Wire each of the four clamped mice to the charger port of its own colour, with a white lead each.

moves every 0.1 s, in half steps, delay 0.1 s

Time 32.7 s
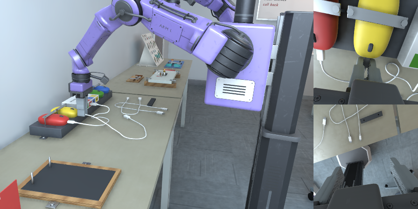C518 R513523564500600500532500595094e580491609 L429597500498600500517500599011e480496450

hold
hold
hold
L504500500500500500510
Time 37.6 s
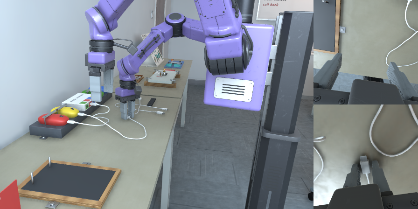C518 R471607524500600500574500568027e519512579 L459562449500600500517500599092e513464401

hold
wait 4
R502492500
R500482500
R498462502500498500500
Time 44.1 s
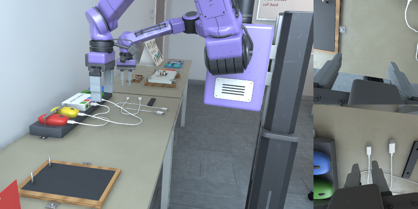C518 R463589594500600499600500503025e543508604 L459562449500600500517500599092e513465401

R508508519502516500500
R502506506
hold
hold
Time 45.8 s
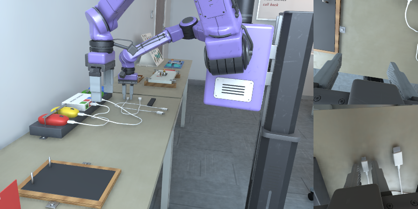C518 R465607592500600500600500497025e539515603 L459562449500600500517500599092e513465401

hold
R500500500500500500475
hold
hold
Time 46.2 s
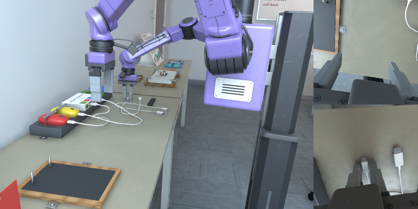C518 R465607592500600500600500497011e539515603 L459562449500600500517500599092e513465401

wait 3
R500492500
R500482500
R500464500500498500500
R500448498500496500500
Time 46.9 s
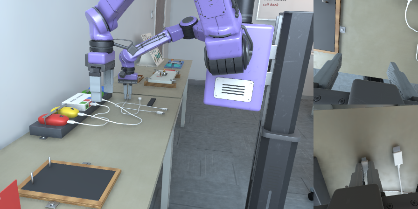C518 R465605592500600500600500497011e540514603 L459562449500600500517500599092e513465401

R496432498500484500500
R492426497500470500500e508478501
R484436495500448500500e502490500
R476452496502428500500e494504496
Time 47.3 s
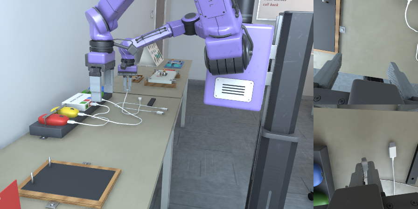C518 R463593592500600500599500513011e542510603 L459562449500600500517500599092e513465401

R469472494502410500500e483512491
R465486495502398500500e479522490
R465496493502392500500
R465502493502392502500
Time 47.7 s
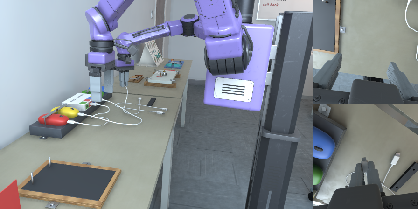C518 R458589591500600501576500565011e538513602 L459562449500600500517500599092e513464401

R467508492502398502500
R471516492500408502500e481530489
R477526494500428502500e481534491
R484536495500448502500
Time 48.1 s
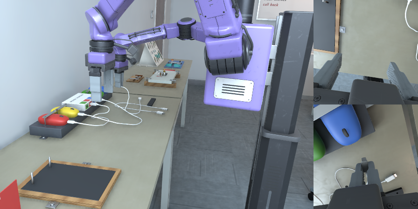C518 R453591590498600501530500595011e535517599 L459562448500600500517500599092e513464401

R488534497500468502500
R492528501
R490516501
R486508503
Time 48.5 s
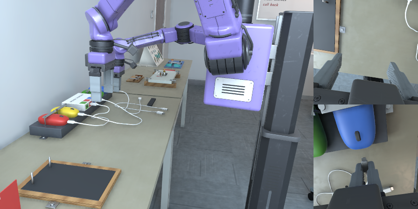C518 R451597589498600500517500599011e533521598 L459562449500600500517500599092e513464401

R484502501
R486500501
hold
hold
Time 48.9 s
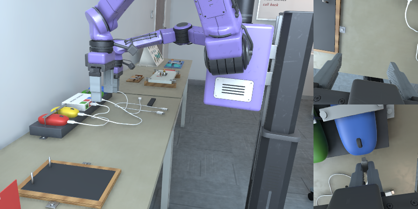C518 R448597590498600500517500599011e531521596 L459562449500600500517500599092e513464401

hold
R498500502
R494500502
R490502503
R488500503
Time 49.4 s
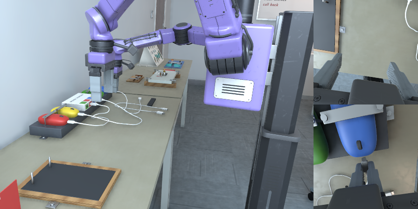C518 R447597590497600500517500599011e530522596 L459562449500600500517500599092e513464401

R486500503
R482500503
R478502504
R472502504
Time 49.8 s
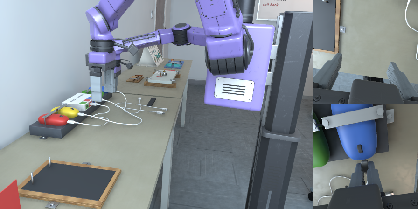C518 R446597590499600500517500599011e528523593 L460562448500600500517500599092e513464401

R474502506
R482502505
R490502503
R498502500
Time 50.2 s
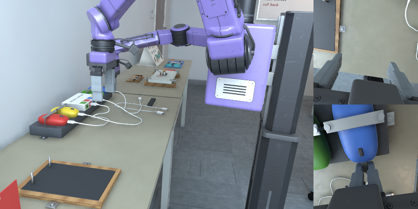C518 R445597590499600500517500599011e527523592 L460562448500600500517500599092e513464401

R502502500
R504502500
hold
hold
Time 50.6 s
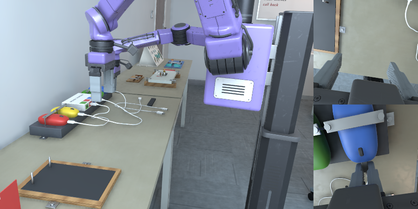C518 R445597590497600501517500599011e528522594 L459562448500600500517500599092e513464401

hold
R502500500500500498510
R504500500 L500500502
R502500500 L500500500
hold
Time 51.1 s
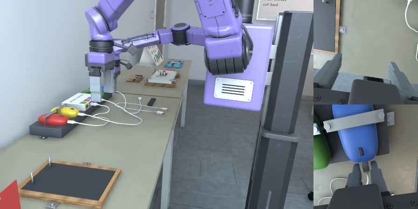C518 R446597590498600501517500599021e528522594 L459562449500600500517500599092e513464401

hold
R504496500
R506488498
R512474497e511490513
R518462499500500498500e517486517
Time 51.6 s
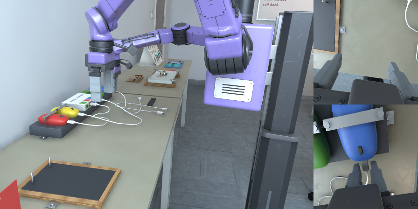C518 R446596590498600501517500599021e529521595 L459562449500600500517500599092e513464401

R524458498500508496500
R530460500498518496500
R540472505498536498500
R551484512500556498503
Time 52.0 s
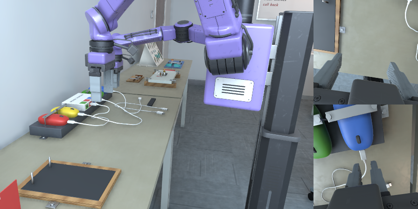C518 R450589590500600500523500597021e533517598 L459562449500600500517500599092e513464401

R565494517500580498500
R578498522500598498500e565472541
R586498524498608500500e576474544
R588500523500612500500e581478542
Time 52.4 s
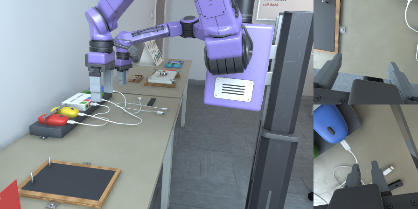C518 R462588593500600501565500576024e544512605 L459562449500600500517500599092e513465401

R584500522500606500500
R574502518500594498503
R557506514498574498500
R541510509498552498500
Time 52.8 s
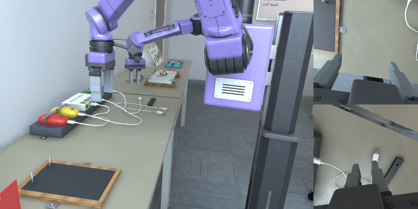C518 R476588597500600500597500525027e556508610 L459562449500600500517500599092e513465401

R523510506500530500500
R510508505500514500500
hold
hold
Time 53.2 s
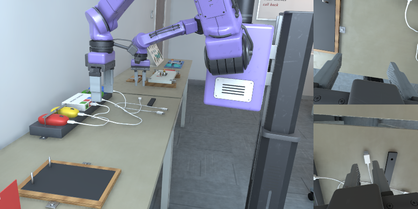C518 R480590598500600500600500507027e558508611 L459562449500600500517500599092e513465401

hold
R500506496
R501514490
R503528482502502500500e492512501
R504540476
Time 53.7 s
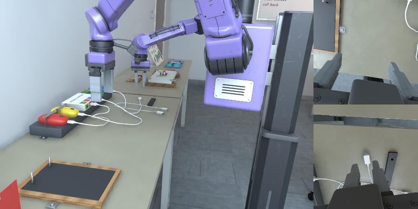C518 R480591597500600500600500507027e557509611 L459562449500600500517500599092e513464401

R502552478500504500500
R501560482
R501560490
R502554496
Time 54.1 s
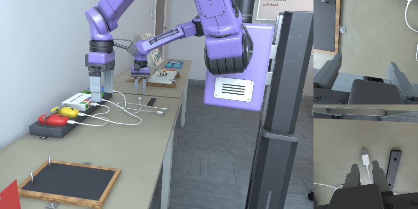C518 R480600593500600500600500505027e554512611 L459562449500600500517500599092e513464401

R502540500
R500526500
R500514500
hold
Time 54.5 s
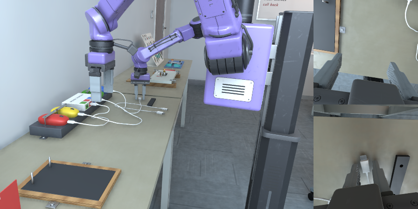C518 R480607593500600500600500505027e552513610 L459562449500600500517500599092e513464401

hold
hold
R500500500500500500473
hold
hold
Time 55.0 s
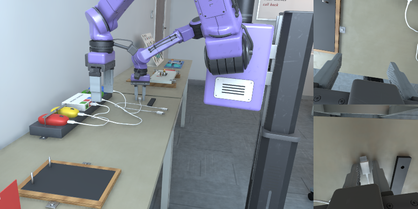C518 R480607593500600500600500505015e552513610 L459562449500600500517500599092e513464401

hold
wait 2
R500490500e508502503
R500480500
R498458498500498500500
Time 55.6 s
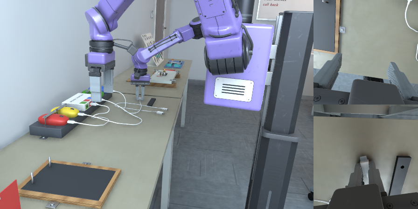C518 R480606593500600500600500505015e553514611 L459562449500600500517500599092e513465401

R495440492500494500500
R484426475500484500500
R470426454502470500500e481474485
R450440426502448500500e454480473
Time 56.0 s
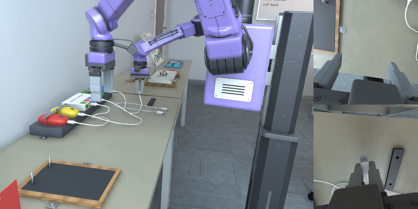C518 R478595590500600500599500513015e553509610 L459562449500600500517500599092e513465401

R434458403502430500500e427490459
R419478382500416500500e408498445
R412490370502410500500e399512434
R409498364500406502500e398520424
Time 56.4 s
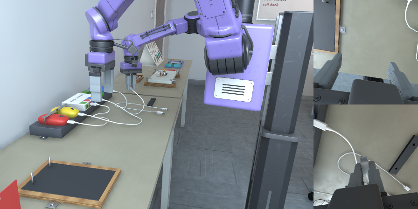C518 R465589572500600501583499555015e539508601 L459562449500600500517500599092e513464401

R409500364500406502500e401530415
R412506370500408502500e411536411
R419510380500414504500e421538410
R432522399500428504500e438540419
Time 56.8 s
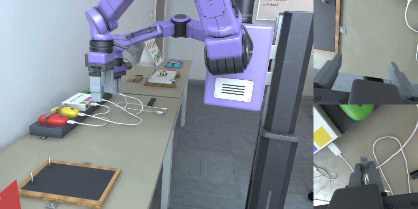C518 R450590549499600501542499591015e523514586 L459562449500600500517500599092e513464401

R448528424500446504500e455542435
R466532452500466502500e472534454
R480530477
R484520495500494502500
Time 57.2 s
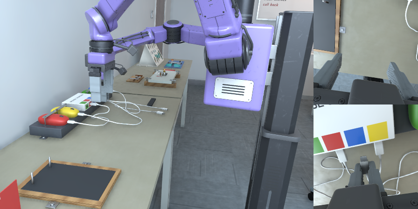C518 R443595538498600501517499598015e516520576 L459563449500600500517500599092e513465401

R484510501
R484504505
R488502503
R492500503
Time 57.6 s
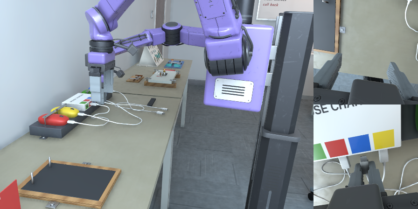C518 R441596539497600501517499599015e515521574 L459562449500600500517500599092e513465401

hold
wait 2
R496500502498500500500
R492500503
R490500503
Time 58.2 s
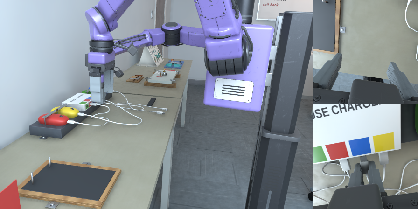C518 R440596539497600501517500599015e515522573 L459562449500600500517500599092e513465401

R488498501
R484498501
R480498504
R474498504
